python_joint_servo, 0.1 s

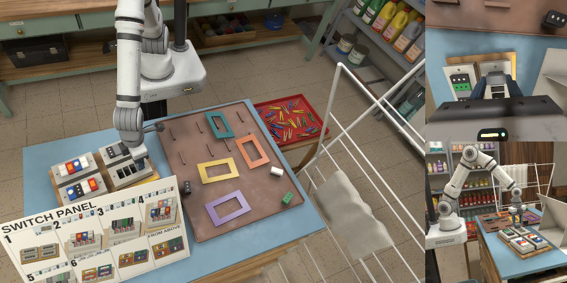R joints 21 28 111 1 42 -122, 520 -173 937, 0 1 -100, 98 18 0, 44. Torso joints 505. Base. Camera 1052 -190 1779, -51 28 -81, 35 93 10
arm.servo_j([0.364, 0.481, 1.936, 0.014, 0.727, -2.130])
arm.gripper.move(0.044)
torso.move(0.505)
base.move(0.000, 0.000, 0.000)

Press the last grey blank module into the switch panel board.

arm.servo_j([0.363, 0.514, 1.946, 0.014, 0.683, -2.130])
arm.gripper.move(0.035)
